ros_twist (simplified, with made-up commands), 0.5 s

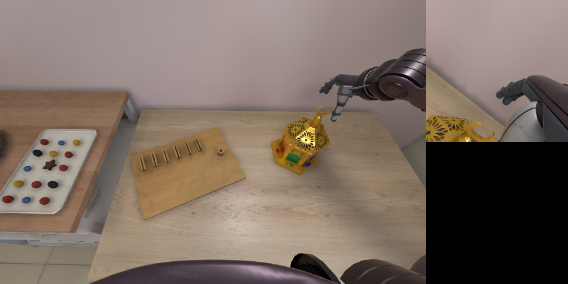R 491 -323 272, 7 1 -100, 100 -7 7, 81, tips 13 -10 103, 20 90 104, 5 89 105, -9 34 55, -18 32 50. Base. Head 0 56. Camera 122 -3 631, 56 0 -83, 0 -100 0

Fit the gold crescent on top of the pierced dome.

twist: {linear: {x: -0.151, y: 0.008, z: 0.066}, angular: {x: 0.00, y: 0.00, z: 0.00}}
gripper: {position: 0.081}
thumb: {thumb_x: 0.000, thumb_y: 0.000, thumb_z: 0.000}
index: {index_x: 0.000, index_y: 0.000, index_z: 0.000}
middle: {middle_x: 0.000, middle_y: 0.000, middle_z: 0.000}
ring: {ring_x: 0.000, ring_y: 0.000, ring_z: 0.000}
little: {little_x: 0.000, little_y: 0.000, little_z: 0.000}
cmd_vel: {linear: {x: 0.000, y: 0.000}, angular: {z: 0.000}}
head: {pan: 0.00, tilt: 0.00}
